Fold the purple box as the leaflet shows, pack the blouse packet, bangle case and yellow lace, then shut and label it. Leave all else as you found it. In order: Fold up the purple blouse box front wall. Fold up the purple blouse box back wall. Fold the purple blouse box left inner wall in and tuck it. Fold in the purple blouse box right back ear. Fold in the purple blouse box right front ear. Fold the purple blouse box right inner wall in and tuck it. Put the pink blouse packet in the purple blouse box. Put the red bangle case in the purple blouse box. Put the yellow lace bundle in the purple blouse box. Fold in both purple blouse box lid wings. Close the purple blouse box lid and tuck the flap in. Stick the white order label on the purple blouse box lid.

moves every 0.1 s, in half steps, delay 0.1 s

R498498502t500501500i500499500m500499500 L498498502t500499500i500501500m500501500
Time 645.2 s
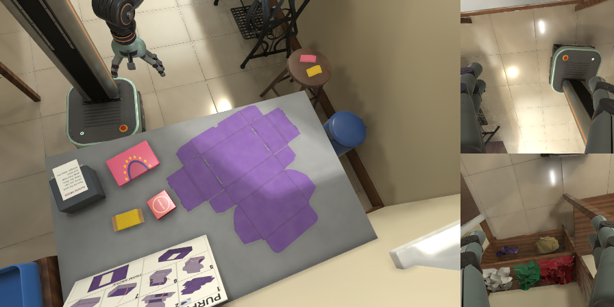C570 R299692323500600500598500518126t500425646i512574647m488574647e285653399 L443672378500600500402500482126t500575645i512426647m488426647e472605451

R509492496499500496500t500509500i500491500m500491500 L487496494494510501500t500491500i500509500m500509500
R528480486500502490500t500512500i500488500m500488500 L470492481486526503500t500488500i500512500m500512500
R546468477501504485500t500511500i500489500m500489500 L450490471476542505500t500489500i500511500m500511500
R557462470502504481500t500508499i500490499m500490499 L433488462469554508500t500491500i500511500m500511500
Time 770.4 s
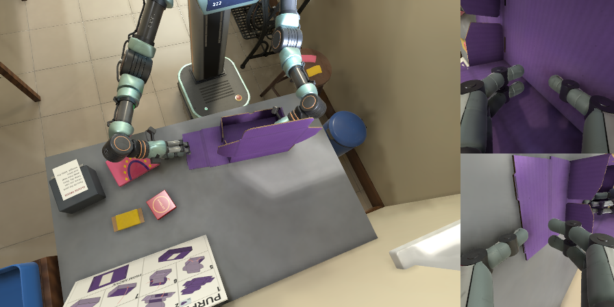C570 R479713325577561519560421515022t500481643i512520645m488520645e437685392 L551715337435569467562573530030t500523644i512476646m488476646e576683433

Rt500492502i500505501m500505501
R504504499t500494501i500504501m500504501
R506506499
R506508499
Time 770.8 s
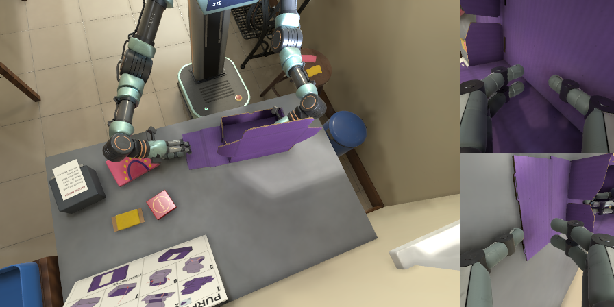C570 R479714325576562519560421515034t500474645i512525646m488525646e436685392 L551715337435569467562573530030t500523644i512476646m488476646e576683433

R506508499i500501500m500501500
R506506499
R506506499500500500500
Rt500497501
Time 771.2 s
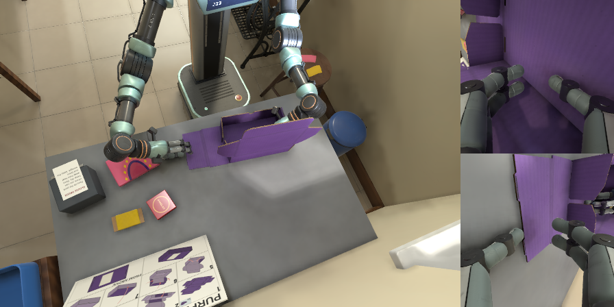C570 R479715325576562519560421515034t500474645i512526647m488526647e437686393 L551715337435569467562573530030t500523644i512476646m488476646e576683433

hold
Rt500496501
R510504500t500495501
R518504500
R523504502t500495501
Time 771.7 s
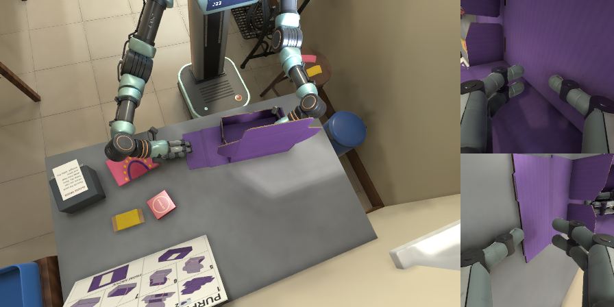C570 R480715325576562518560421515034t500474645i512526647m488526647e437686393 L551715337435569467562573530030t500523644i512476646m488476646e576683433

R523504504t500495501
R519496502t500495501
R515488501t500495502
R515480501
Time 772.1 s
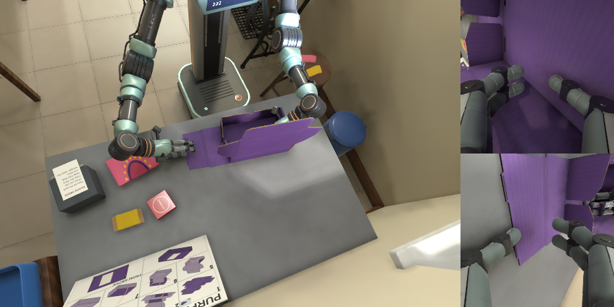C570 R483713326576562518560422515039t500469646i512526647m488526647e437687393 L551715337435569467562572530030t500523644i512476646m488476646e576683433

R516474501t500501501
R521466502t500504500
R527462505t500508499
R547456509t500511498
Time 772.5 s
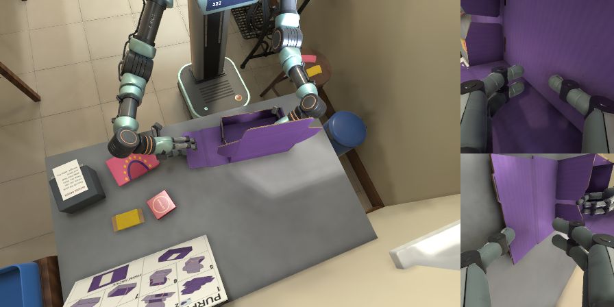C570 R484707326576563518561422515046t500462647i512526647m488526647e437687393 L551715337435569467562572530030t500523644i512476646m488476646e576683433

R563452512t500513498
R538464505t500515498
R484492493t500511498 Lt500534503
R455522486t500503500
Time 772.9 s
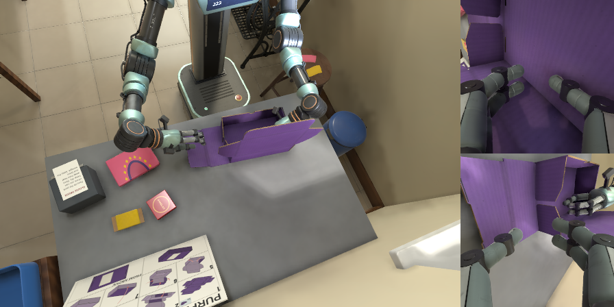C570 R490699328576563518561422515034t500475645i512526647m488526647e439686392 L552715337435569467562573530030t500523644i512476646m488476646e576683433

R461554487t500497500
R476572490
R480572494t500496501
R506548499
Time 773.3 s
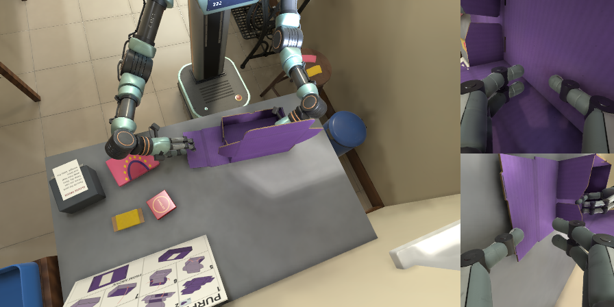C570 R482710326577561519560421515035t500474645i512526647m488526647e437686392 L552715337435569467562573530030t500523644i512476646m488476646e576683433

R540518505
R553482508
R545454510
R538438507
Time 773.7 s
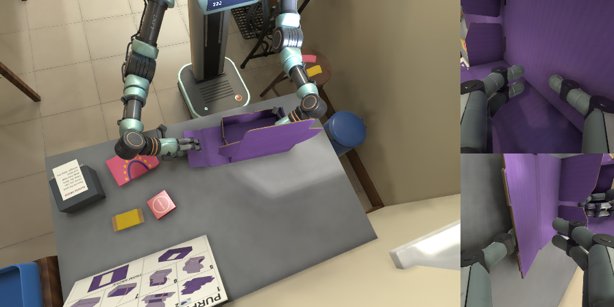C570 R489711327577562519560421515037t500472646i512526647m488526647e439689394 L552715337435569467562572530030t500523644i512476646m488476646e576683433

R538430507 Lt500533503
R544430508t500501499 Lt500533504
R555428510
R565436512t500502499
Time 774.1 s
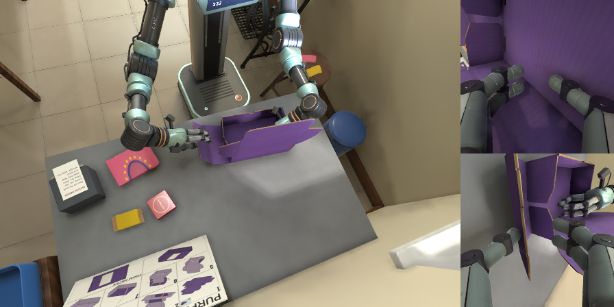C570 R497696329576562518560421515038t500471646i512526647m488526647e441687392 L552715337435569467562572530030t500523644i512476646m488476646e576683433

R574444514t500503499
R581462517
R585476516
R583490516t500502500
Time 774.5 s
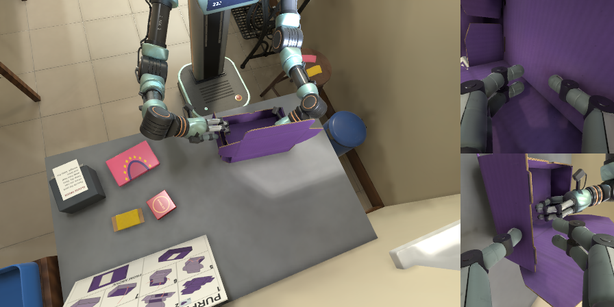C570 R513685333576562518560421515037t500472645i512526647m488526647e451687389 L552715337436569467562572530030t500523644i512476646m488476646e576683433

R570502513t500499500i500503500m500503500
R518498500t500496500i500505500m500505500
R459486488t500495500
R421484481t500495501
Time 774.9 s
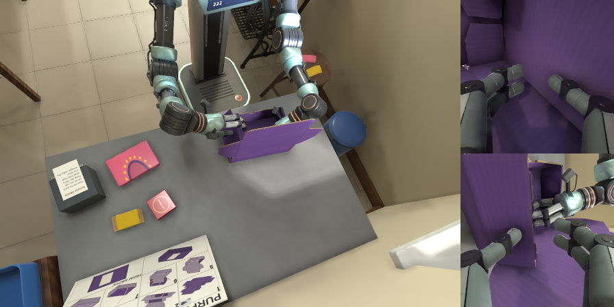C570 R522683335576562518560421515041t500470645i512529647m488529647e460689389 L552715337435569467562572530030t500522644i512476646m488476646e576683433

R413490482
R418500485 Lt500534503
R418510487
R422524489t500501500
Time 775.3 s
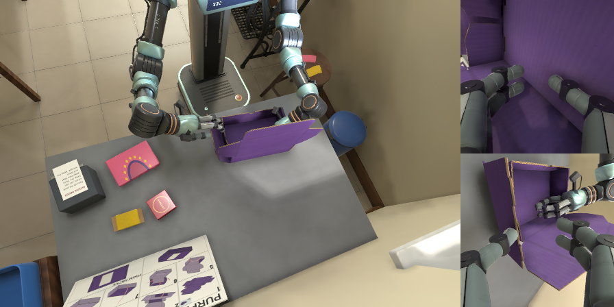C570 R503681332577562518560421515047t500466646i512531647m488531647e446684388 L552715337436569467562572530030t500523644i512476646m488476646e576683433

R425540492
R434552495
R443560499
R465542501
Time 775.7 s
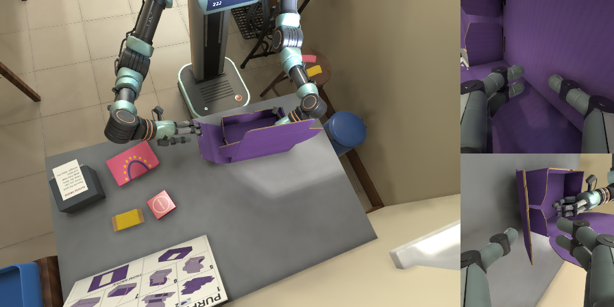C570 R487690331577561519559421515047t500467646i512531647m488531647e435684392 L552715337436569467562572530030t500523644i512476646m488476646e576683433

R489518498
hold
hold
R485536497
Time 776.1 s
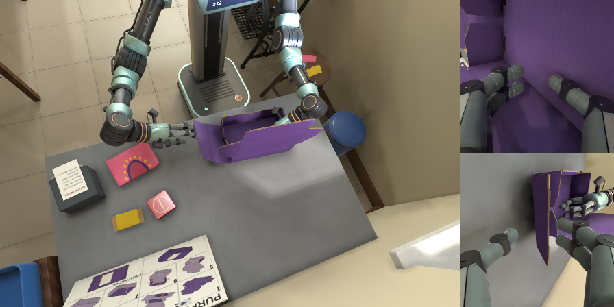C570 R483694331577561519560421515047t500467646i512531647m488531647e431684394 L552715337436569467562572530030t500523644i512476646m488476646e576683433

R473572499
R491582504500502500500
R522572508
R547526511
